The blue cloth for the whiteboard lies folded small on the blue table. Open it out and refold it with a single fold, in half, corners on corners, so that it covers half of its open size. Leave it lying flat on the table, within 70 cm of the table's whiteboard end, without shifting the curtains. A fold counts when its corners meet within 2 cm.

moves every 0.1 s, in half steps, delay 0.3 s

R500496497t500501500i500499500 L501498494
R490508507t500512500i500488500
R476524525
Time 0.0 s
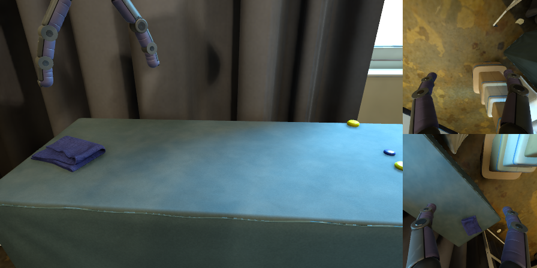C525 R467519347500600500422500437126t500426646i500574647e513421334 L289524301500600500578500563126t500575646i500426647e334465258

R475526528t500510499i500490499
Rt500507499i500490499
Rt500506500i500489500
R501496494t500506500i500488500
Rt500506500i500488500
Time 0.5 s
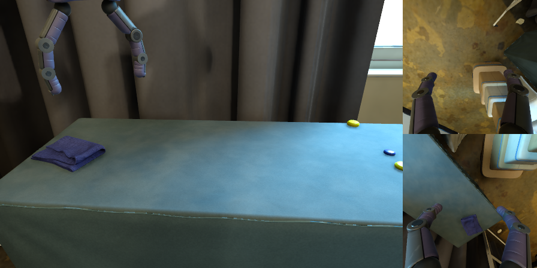C525 R463524352501600499422500437105t500439646i500560647e507422338 L289524301500600500578500563126t500575646i500426647e334465258

Rt500507500i500488500
R500496500t500508500i500488500
R505494506502504503500t500508500i500488500
R513492518504510505500t500508500i500488500
R521492529506514508500t500508500i500488500
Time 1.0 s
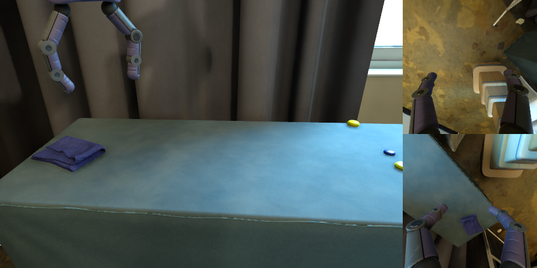C525 R463524351500600500422500437077t500449646i500542647e507422338 L289524301500600500578500563126t500575646i500426647e334465258

R528494539505518511500t500509500i500488500e539514489
R533496545507522513500t500512500i500488500
R539500548506524515500t500512500i500488500
R547508548506526518500t500512500i500495500
R547520545504526519500t500512500i500495500
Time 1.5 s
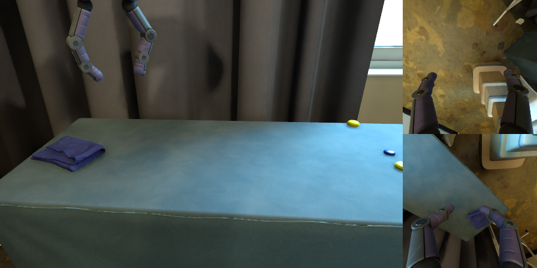C525 R468523360493600503415496447045t500463646i500525647e515425336 L289524301500600500578500563126t500575646i500426647e334465258

R543534536501524519500t500512500
R533552528497520520500t500505498i500489496e543582494
R517566517494516519500t500502500i500499500e531598502
R497580507491508519500t500506498i500492497e515608511
R474588499489500515500t500515495i500483492e498612524
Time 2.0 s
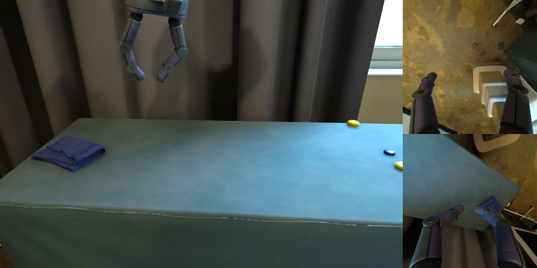C525 R479529372476597509408480467016t500482646i500515647e532439331 L289524301500600500578500563126t500575646i500426647e334465258

R450590492489492513500t500501501i500504501e476612532
R429588487491486509500e456602539
R412576487495478506500e437584546
R403564489498470501500e420568550
R405548492503464498500e408546554
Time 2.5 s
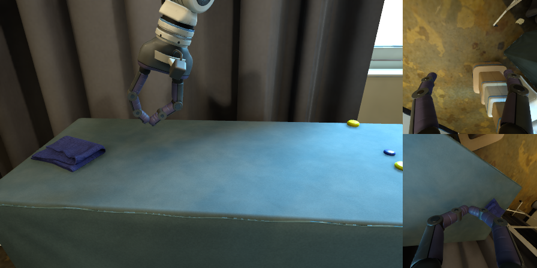C525 R472552373462593499411463472002t500488644i500507644e534466335 L289524301500600500578500563126t500575646i500426647e333465258

R408532499508462494500e403528550
R418516510513462488500e399510545
R430504519517462486500e399494541
R442492529521464485500e407476535
R454482536523468484500e412470529
